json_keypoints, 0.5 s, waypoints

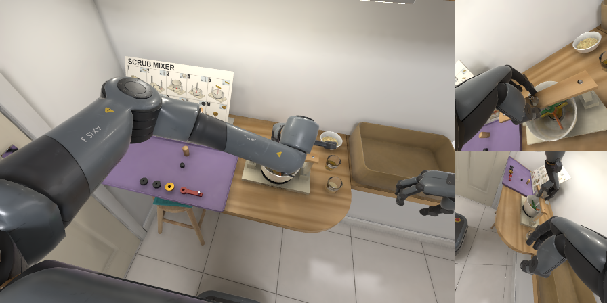R 445 -400 184, 0 -1 -100, 47 88 -1, 35, tips 17 21 123, 26 72 125, 6 73 124, -13 41 67. L 591 -72 143, 0 2 -100, -99 -17 0, 16, tips 17 -24 124, 25 -68 125, 6 -45 64, -13 -42 57. Base. Head 11 53. Camera 123 15 711, 59 12 -80, 20 -98 0
{"right": {"points": [445.0, -399.0, 303.6, 431.8, -424.0, 183.8, 457.7, -375.7, 183.4], "thumb": [17.0, 21.3, 123.3], "index": [25.8, 72.2, 124.7], "middle": [5.6, 72.9, 124.4], "ring": [-13.1, 40.5, 66.8]}, "left": {"points": [590.9, -74.6, 262.7, 573.3, -74.7, 142.7, 608.5, -68.7, 142.8], "thumb": [16.9, -24.2, 123.5], "index": [25.4, -68.1, 124.8], "middle": [5.6, -44.8, 63.8], "ring": [-13.5, -42.3, 56.9]}, "base": [0.0, 0.0, 0.000], "head": [0.200, 0.920]}

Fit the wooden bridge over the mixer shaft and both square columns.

{"right": {"points": [445.0, -398.6, 303.9, 431.8, -423.7, 184.2, 457.8, -375.2, 183.7], "thumb": [16.6, 21.1, 123.3], "index": [25.8, 72.4, 124.7], "middle": [5.6, 73.1, 124.4], "ring": [-13.1, 40.5, 66.2]}, "left": {"points": [590.2, -74.8, 251.9, 579.9, -73.7, 131.9, 600.5, -70.2, 132.0], "thumb": [19.6, -40.9, 119.4], "index": [23.5, -52.4, 119.9], "middle": [5.6, -44.8, 63.7], "ring": [-13.4, -42.3, 56.8]}, "head": [0.197, 0.919]}
